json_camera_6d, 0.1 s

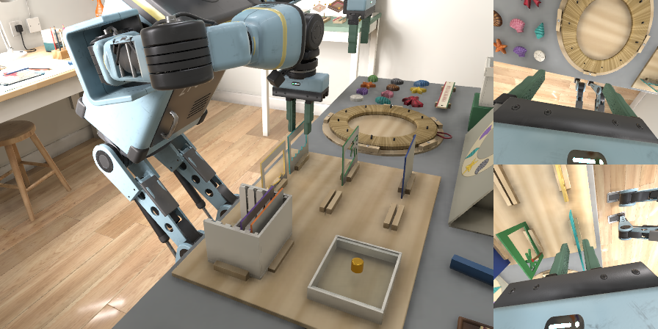R 119 -84 919, 5 88 48, -88 -19 44, 26. L 306 -331 1126, 5 88 48, -48 44 -76, 110. Base. Camera 474, -5 -88 -48
{"right": {"position": [0.119, -0.084, 0.919], "rotation": [-0.478, 0.442, -0.759, -0.877, -0.193, 0.440], "gripper": 0.026}, "left": {"position": [0.306, -0.331, 1.126], "rotation": [0.877, 0.193, -0.441, -0.479, 0.440, -0.759], "gripper": 0.110}, "base": [0.000, 0.000, 0.000]}

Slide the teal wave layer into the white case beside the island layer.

{"right": {"position": [0.119, -0.084, 0.919], "rotation": [-0.478, 0.443, -0.759, -0.877, -0.193, 0.440], "gripper": 0.000}, "left": {"position": [0.306, -0.331, 1.126], "rotation": [0.876, 0.193, -0.441, -0.479, 0.440, -0.759], "gripper": 0.110}, "base": [0.000, 0.000, 0.000]}
